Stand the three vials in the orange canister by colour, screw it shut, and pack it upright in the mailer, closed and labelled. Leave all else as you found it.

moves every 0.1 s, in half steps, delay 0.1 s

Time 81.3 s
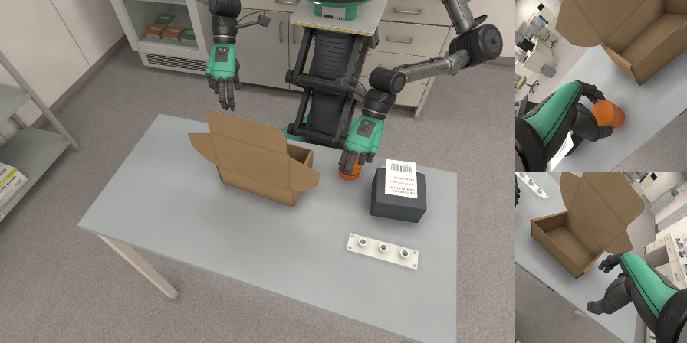C553 R470646425500600500481500402072t515503625i524590626m507590625r490540566l479539560e427604521 L546674382500600500558500581049t515487624i525423625m505423625r491459557l479459552e633638444

L502508503503606500500
L502508503503610500500r500499499l500499499
L501506502501602502500
L501506502501586502500
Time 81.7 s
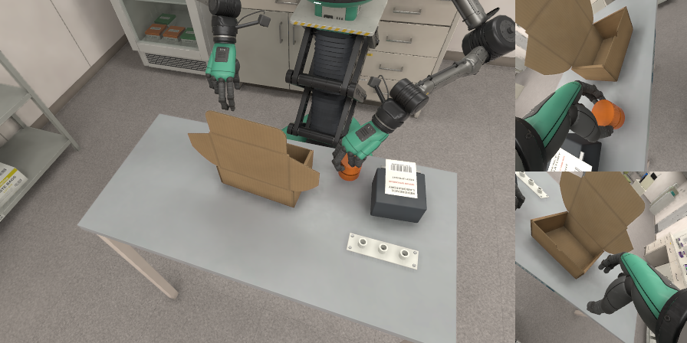C553 R470646425500600500481500402072t515503625i524590626m507590625r490540566l479539560e427604521 L546674382500600500597500524049t515487624i525423625m505423625r490458556l478458551e637629438

L502506503501560502500
L501506504502530499500
L501506502502510499500
L501506502
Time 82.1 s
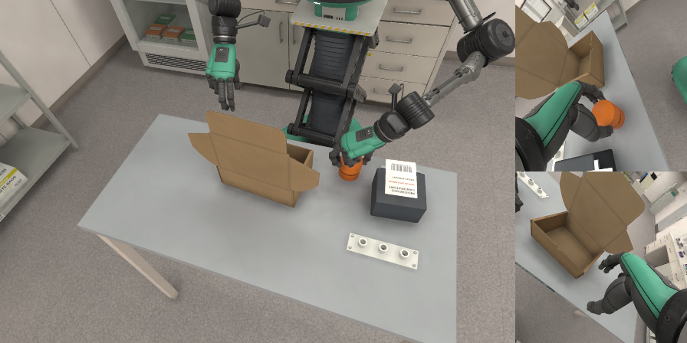C553 R470646425500600500481500402072t515503625i524590626m507590625r490540566l479539560e427604520 L546674383500600500599500490049t515487624i525423625m505423625r490457556l478458551e631629433

hold
L501502502
L501482502500494500500
L501460502500484500500
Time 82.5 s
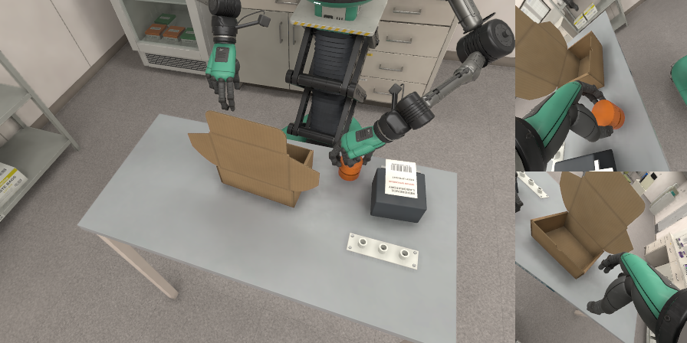C553 R470646425500600500481500402072t515503625i524590626m507590625r490540566l479539560e427604521 L546674383500600500599500490049t515487624i525423626m505423625r490457556l478458551e631629433

L500446500500466500500
L500446500500450500500
L500448500499440498500
L500450500500440500500
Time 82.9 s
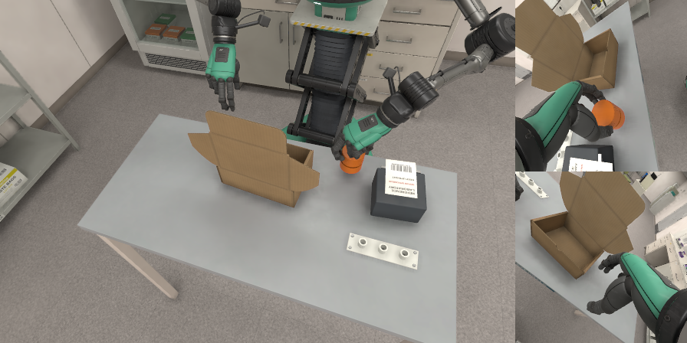C553 R470646425500600500481500402072t515503625i524590626m507590625r490540566l479539560e427604520 L546664383500600500599500516049t515487624i525423626m505423625r490457556l478458551e635626434

L498454501500440500500
L500458500500446500500
L500472500500464500500
L500488500
